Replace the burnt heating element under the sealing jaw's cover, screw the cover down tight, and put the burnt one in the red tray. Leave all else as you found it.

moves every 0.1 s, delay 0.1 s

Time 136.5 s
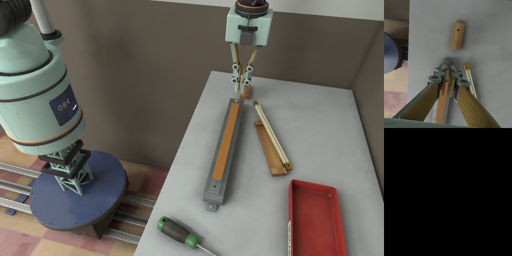C543 R541623438500600500597500474006e466448445

R497495490503506496540
R492493479507513492536
R490494469510520488500
R488495463510524488500
R488496463510524490500
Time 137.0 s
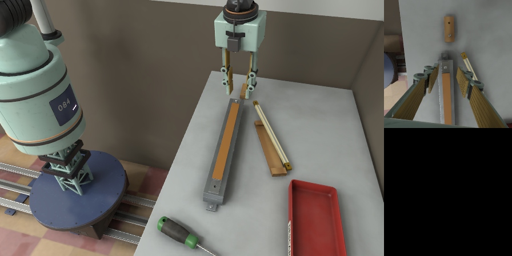C543 R538621428514599508588492453051e459443437

R489499463509524493500
R487498462508524494500
R487498462508525495500
R486499462509525495500
R486500461509525495500
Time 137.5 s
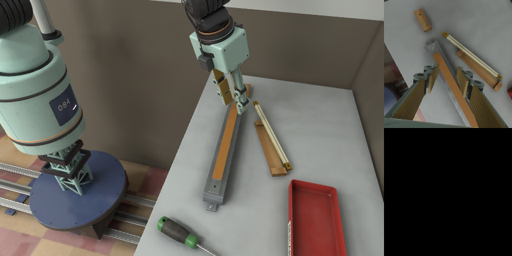C543 R532620409531594514558493419051e450439421

R485500461508526496500
R484500461507526496500
R484500461506526496500
R483502461506525496500
R483502463505524496500
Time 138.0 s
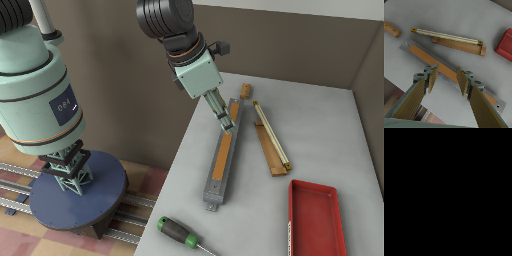C543 R523620387545589510512505401051e441438404

R484502465505523496500
R484502467505523496500
R485503468504522494500
R484504469504521492500
R483504469504521491500
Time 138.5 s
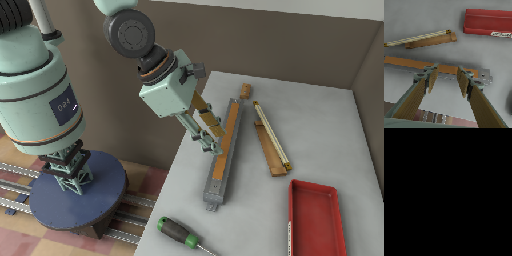C543 R516621371554584500477514404051e437439396

R481505466502520488500
R478507462499519484500
R475508459494515482500
R474510458490510483500
R474510460486506484500
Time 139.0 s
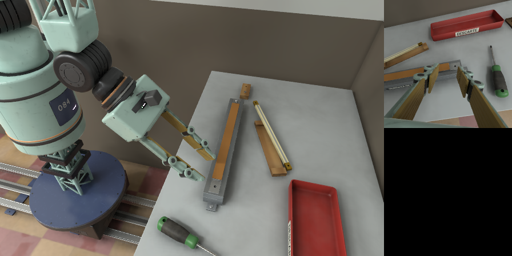C543 R505624352571568481454524414051e436448380

R475510462484505486500
R476509465483504487500
R477509468483503488500
R478510469483502488500
R480509472483502488500
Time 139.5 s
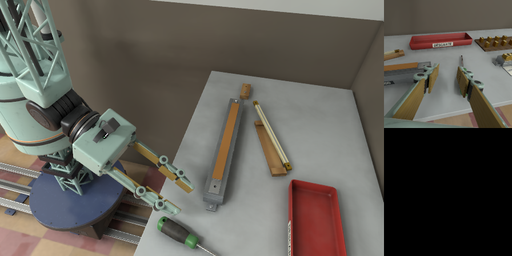C543 R492629333581544461452510413051e437473351

R483507478485502490500
R488505484488502492500
R494502493
hold
hold
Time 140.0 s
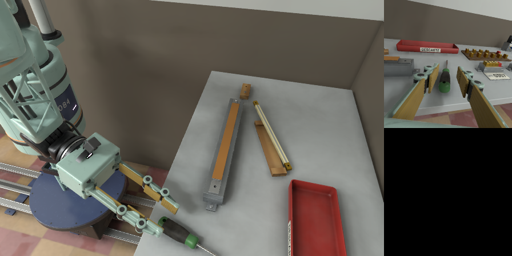C543 R485632324584526452451500413051e435498332

hold
R501501500500500499500
hold
R502503499499500498500
R503506499498500496500
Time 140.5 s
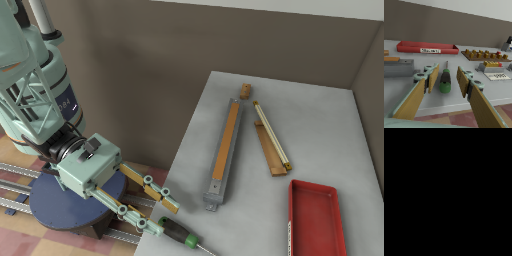C543 R485632324584525452450500413051e436499331

R506513498496500494500
R507517498495500491500
R507519498495500491500
R506518497495500492500
R505514498
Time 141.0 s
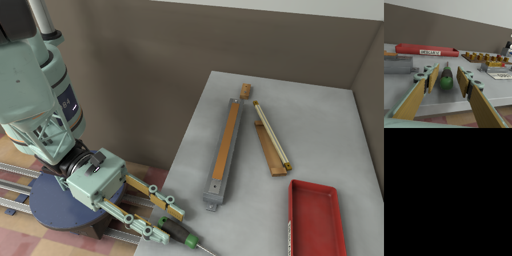C543 R488639323586512451451500413051e440518326

R503510498499500498500
R501505500
hold
hold
R500500500
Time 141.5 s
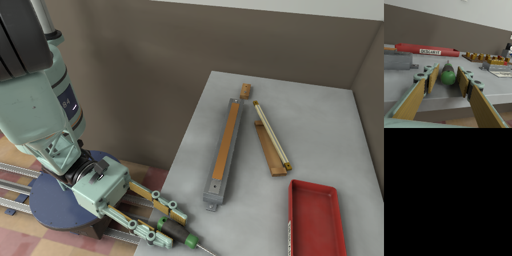C543 R489643323587508451451500413051e442528324

R500500500500500500460
R500500500500500500460
R500500500500500500460
R500500500500500500460
hold
hold
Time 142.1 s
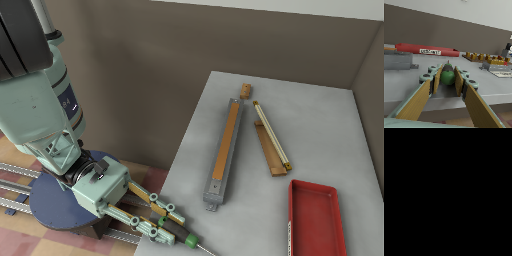C543 R489643323587508451451500413033e443528324

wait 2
R500493500
R500485500
R501471500
R502462501502500500500
R505461505506500501500
R509465508510500502500
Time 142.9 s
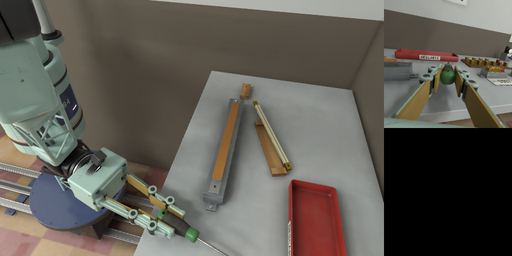C543 R489633323587509451451501413033e441515327

R512469509513500503500
R515474511516500503500
R516476513518500504500
R517478513519500504500
R517477513519501504500
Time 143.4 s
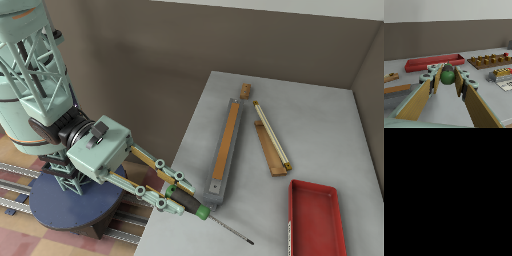C543 R496618328586524455450520416033e439482345

R518478514519502505500
R519477515519502505500
R520477516519502506500
R522476518520503507500
R523475520520503508500
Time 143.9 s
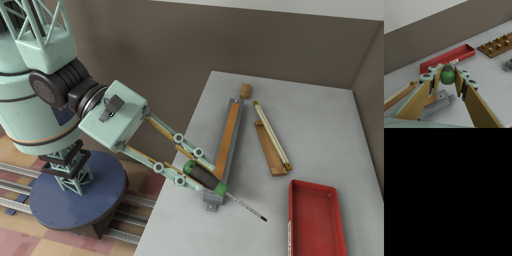C543 R506606335582544464446543428033e432451370

R523474522518501511500
R524475523515498513500
R522478523509495514500
R517483522504492512500
R514487521501490510500
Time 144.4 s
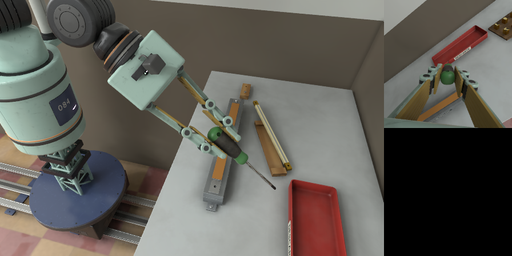C543 R518594347571568479436549442033e421430397

R512490522499489508500
R511492524498488508500
R509493527498488507500
R506495530498487506500
R506495531499487505500
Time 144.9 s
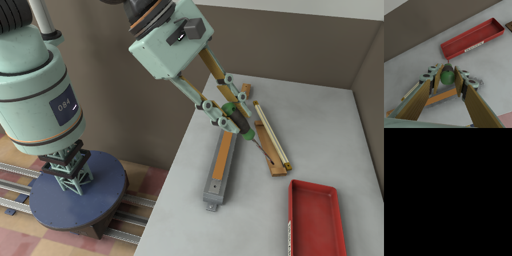C543 R524588359561579490441537429033e419425407

R505496533499486506500
R504496535499486507500
R504497537498485507500
R503497540497485507500
R503498542497484508500
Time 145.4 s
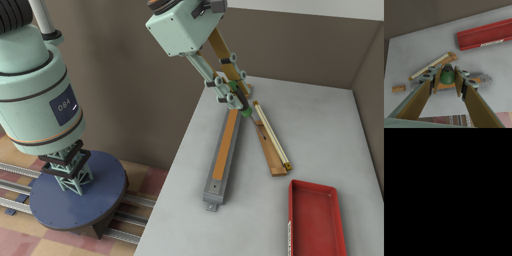C543 R527586376553585500456528415033e419422415

R504497544496484509500
R504497544496484509500
R505498545496484510500
R506498544496484510500
R509498545496484512500
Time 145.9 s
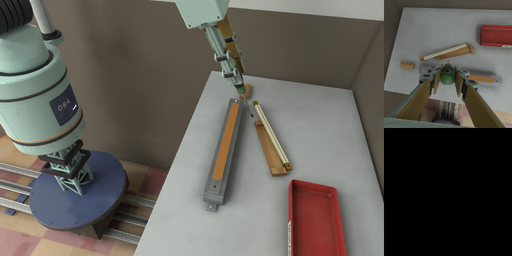C543 R528585399538592505478515404033e422421426

R512498549496484515500
R515498552495485518500
R516502551495489518500
R516507547496493516500
R511510532498496510500
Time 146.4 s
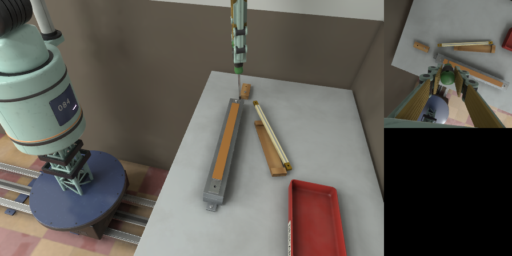C543 R534584424510599502501502400033e435426440

R506509517500498505500
R500505505
hold
hold
hold
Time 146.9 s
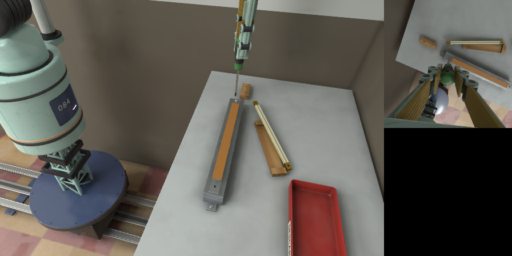C543 R537587433500600500504500400033e444431444

R502503500
R503506500
R504510501
R503511501500499500500
R502509500499497499500
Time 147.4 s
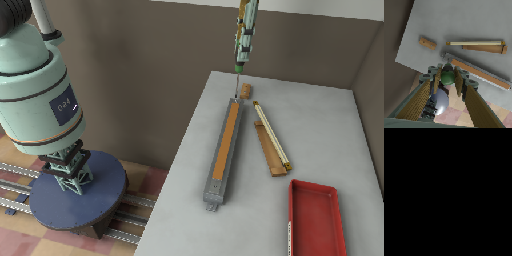C543 R538590433499600500504500400033e447433444

R501507500500493499500
R500504500500484500500
R500504500500475500500
R500504500500470500500
R499505500500468500500
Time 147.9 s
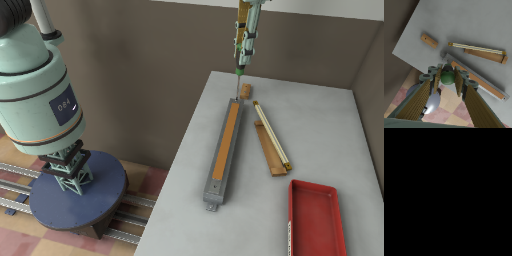C543 R539592433500600500526500403033e447433444

R500505499500467500500
R500505499500467500500
R500505499500467500500
R500505500500468500500
R500505500500473500500
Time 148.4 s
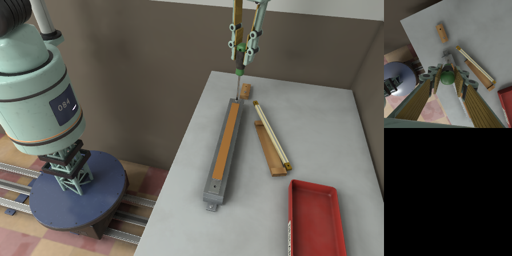C543 R538592432500600500575500433033e447433444

R500505500500481500500
R500505500500490500500
R501505500500496500500
hold
hold
